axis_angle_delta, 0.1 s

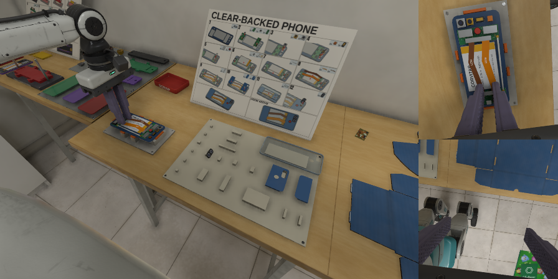R 278 -305 1199, 0 0 -100, 0 -100 0, 128. L 439 489 894, 1 0 -100, -100 0 -1, 15. Base. Head 28 46. Camera 140 37 1287, 62 33 -72, 47 -88 0

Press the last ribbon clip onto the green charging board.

right position: 0.1 0.1 0.0; rotation: -0.56 0.83 -0.07 0.1
left position: 0.0 0.1 -1.2; rotation: -0.65 0.76 -0.11 0.3
base: 0.0 0.0 0.0
